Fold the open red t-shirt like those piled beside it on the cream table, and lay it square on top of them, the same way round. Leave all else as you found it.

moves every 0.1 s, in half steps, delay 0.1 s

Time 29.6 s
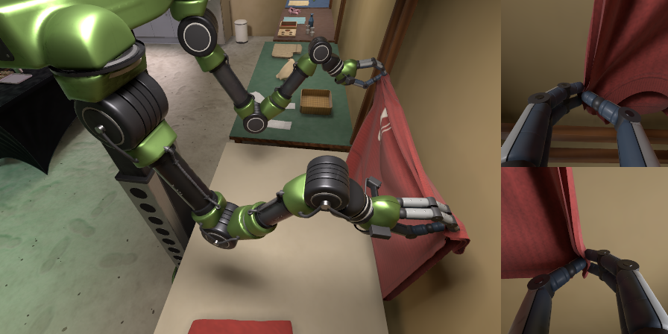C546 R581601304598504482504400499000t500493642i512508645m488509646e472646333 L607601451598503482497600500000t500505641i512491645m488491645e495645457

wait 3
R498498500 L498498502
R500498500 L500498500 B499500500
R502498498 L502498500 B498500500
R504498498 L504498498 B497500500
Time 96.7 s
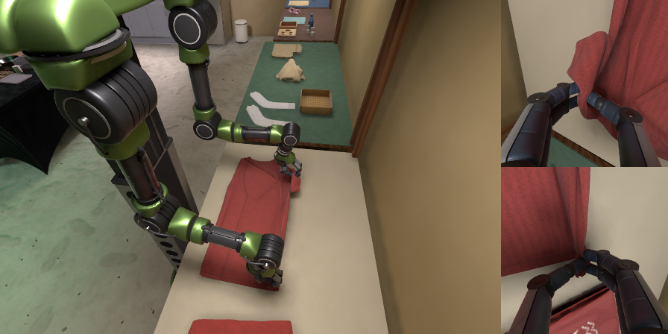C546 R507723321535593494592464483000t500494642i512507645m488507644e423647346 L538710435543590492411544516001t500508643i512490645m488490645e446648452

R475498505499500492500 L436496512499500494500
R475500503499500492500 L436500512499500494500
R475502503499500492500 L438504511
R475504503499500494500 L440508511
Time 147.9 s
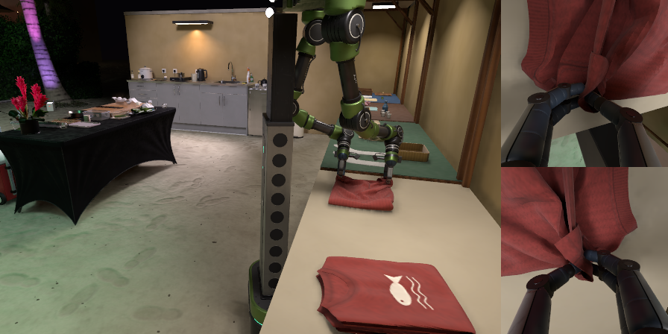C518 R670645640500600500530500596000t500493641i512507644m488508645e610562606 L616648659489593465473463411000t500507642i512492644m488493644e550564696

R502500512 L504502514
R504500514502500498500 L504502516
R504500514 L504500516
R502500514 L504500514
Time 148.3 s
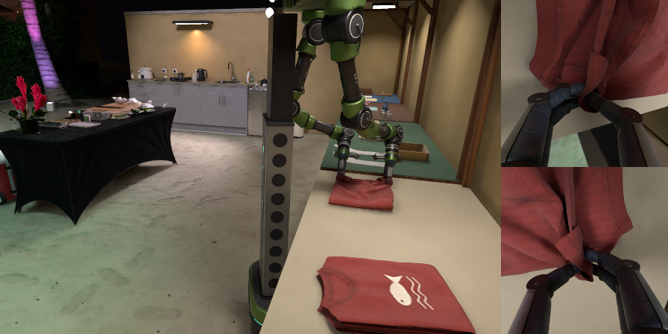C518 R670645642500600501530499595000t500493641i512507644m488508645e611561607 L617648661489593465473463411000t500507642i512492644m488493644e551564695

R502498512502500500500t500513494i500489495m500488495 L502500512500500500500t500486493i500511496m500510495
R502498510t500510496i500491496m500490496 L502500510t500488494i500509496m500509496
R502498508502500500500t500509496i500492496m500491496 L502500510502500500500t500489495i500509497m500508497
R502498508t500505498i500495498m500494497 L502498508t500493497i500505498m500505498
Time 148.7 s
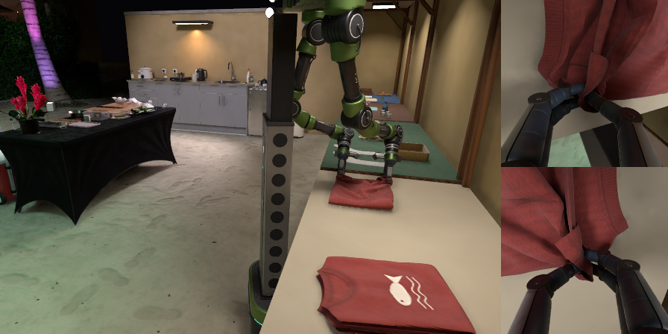C518 R671645644501600502530498596000t500493642i512508645m488508645e612560609 L618648663489593465473463411000t500507642i512492644m488492644e552564694

R500498508504500498500t500496502i500503501m500502500 L502498508504500498500t500503501i500497501m500497501
R500498508t500490504i500508502m500508502 L502498508504500498500t500509503i500492502m500492502
R500498508t500488504i500509502m500509502 L500498508506500498500t500511503i500490502m500490502
R502498508t500487502i500511501m500510501 L500498508t500513503i500489502m500489502
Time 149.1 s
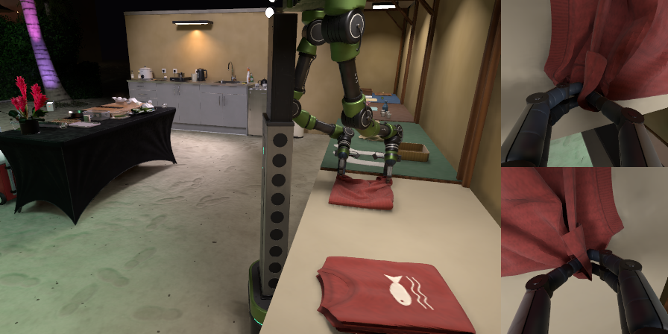C518 R671645645501600503530497595007t500488644i512512646m488512646e612560609 L618648665490594466473465411007t500512644i512488645m488488646e552564693

R502498508502500500500t500494500i500505500m500505500 L500498508504500498500t500507501i500494501m500494501
R502498508t500494500i500506500m500506500 L502498508504500498500t500506500i500494500m500494500
R502498508 L502498508504500498500i500496500m500496500
R502498508502500498500t500495500i500506500m500506500 L502498508504500498500t500505500i500495500m500495500
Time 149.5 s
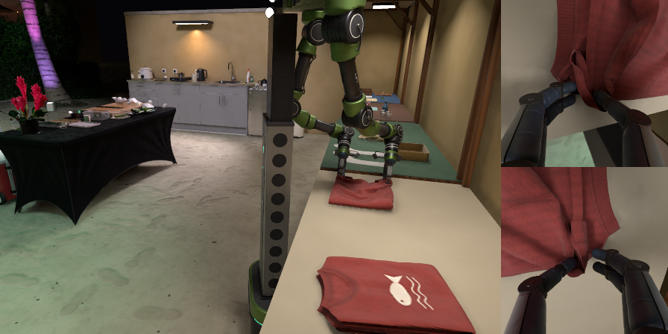C518 R672645647501600504530496595025t500478645i512520646m488520647e613560610 L619648666491594468472467410026t500522645i512480646m488480647e551564693

R502498508 L500498508504500498500i500496500m500496500
R502498508504500498500t500495500i500506500m500506500 L500498508506500498500t500505500i500494500m500494500
R502498510t500496500 L500498508t500504500m500496500
R502498514 L502498510506500498500
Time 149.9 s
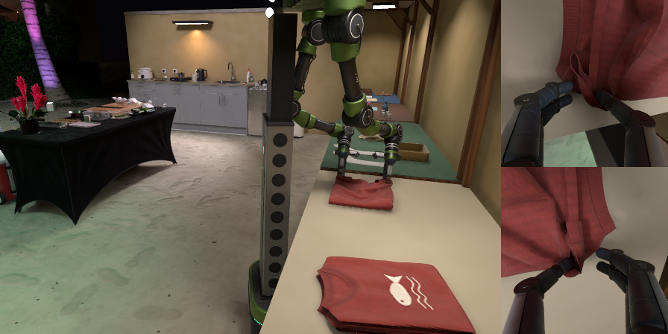C518 R672645648502600505530495595036t500473645i512526646m488526647e614560610 L619648668491595471472469409036t500527645i512474646m488474647e551564693

R504498520504500500500 L504498514508500498500
R506498524506500498500 L506498520510500498500
R506498528506500498500 L506500524510500498500
R508498528508500498500 L506500524512500496500
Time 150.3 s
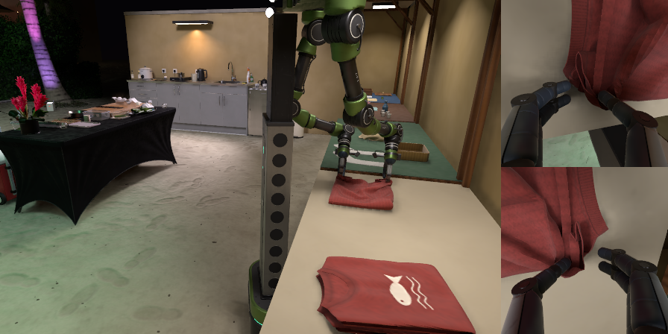C518 R673645651502600507530493595040t500471645i512528647m488528647e615559612 L620648670492596474472473408040t500529645i512472646m488472647e551564693

R508496530508500498500 L506498524512500496500
R506492528510500496500 L506494526512500496500
R506488528510500496500 L508492526512500496500
R504484522512500496500 L508486526512500496500
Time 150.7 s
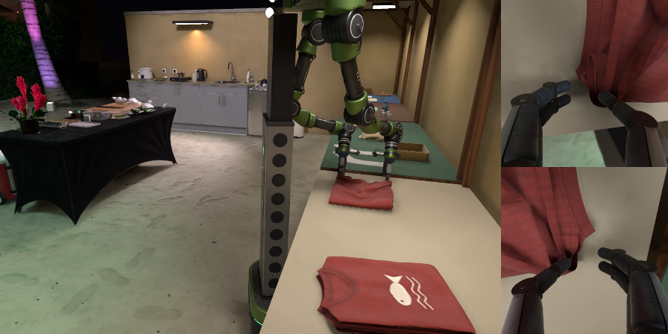C518 R675644656504599511529488595040t500471645i512528647m488528647e616558613 L621648674494598480471479406040t500529645i512472646m488472647e550564692

R502480516512500496500 L508482522512500496500
R498478508512500496500 L506478514510500496500
R496476502512500496500 L504476506510500496500
R496474498512500496500 L502472500510500498500
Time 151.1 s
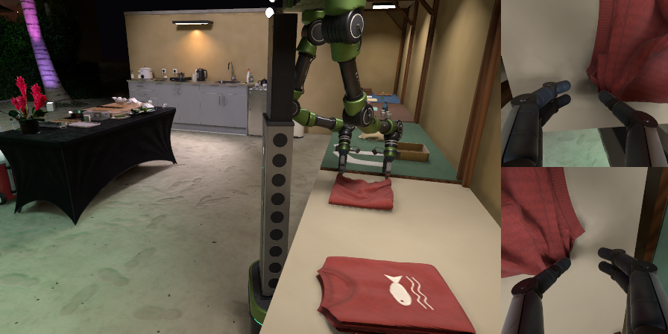C518 R675642659506598517529482594040t500471645i512528647m488528647e615559612 L623645678496599486471485405040t500529645i512472646m488472647e549564691

R496472496510500496500 L502468496508500498500
R494470494510500496500 L500466494508500498500
R492470492510500498500 L500464492506500498500
R490470492510500498500 L500464490506500498500
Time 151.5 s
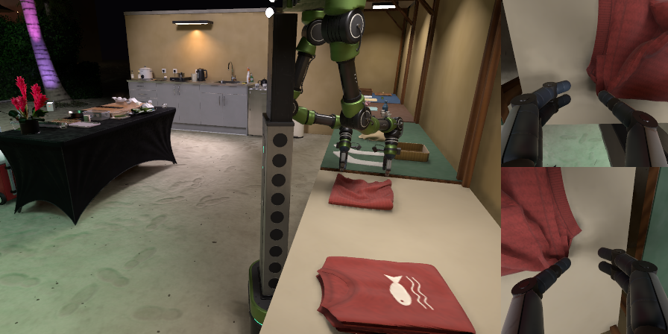C518 R675638659508597523529476593040t500471645i512528647m488528647e611561609 L623640678497600491471490405040t500529645i512472646m488472647e547563693

R490470490508500498500 L500466490
R492474492506500498500 L500472490504500498500
R494480492504500498500 L500478490
hold
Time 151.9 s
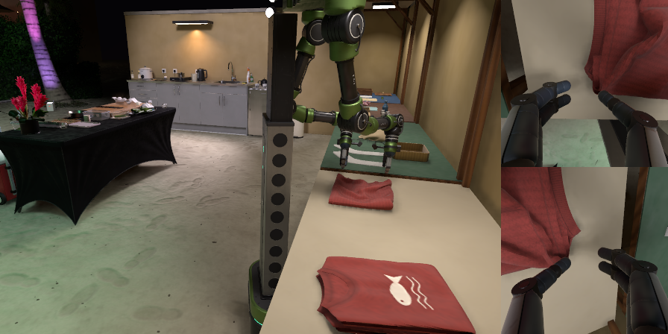C518 R673633657508596527528471592040t500471645i512528647m488528647e607563605 L623635676498600493471493405040t500529645i512472646m488472647e545562695

R498494496
hold
hold
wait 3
L498498498
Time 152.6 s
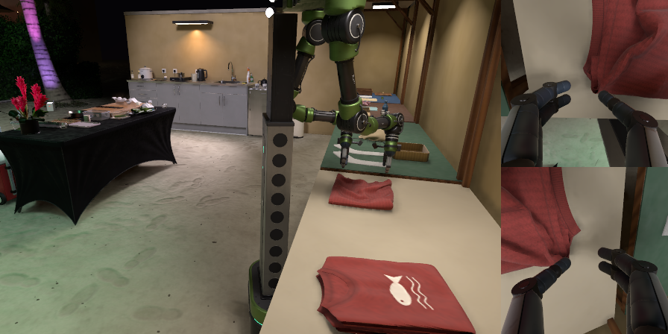C518 R673632657509596528528471591040t500471645i512528647m488528647e607563604 L624634676498600493471493405040t500529645i512472646m488472647e545562695

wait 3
R502498496t500495500i500505500m500505500 L500498492t500505500i500495500m500495500
R506498494502500500500 L502498486
R514496490 L506496478m500495500
R520496486504500498500 L510496470
R526494482504500498500 L514494460
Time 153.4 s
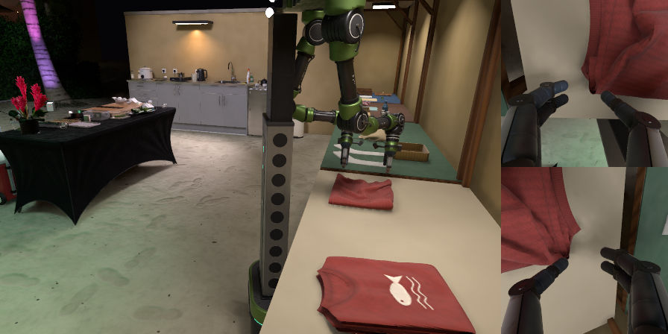C518 R674632657509596528528470591048t500467645i512532647m488532647e607563604 L624634674498600493471493405049t500533645i512468646m488468647e546562696

R530494478506500498500 L518494452
R532494478506500498500 L520494446
R534494476506500498500 L522496444
R534494476 L524496442
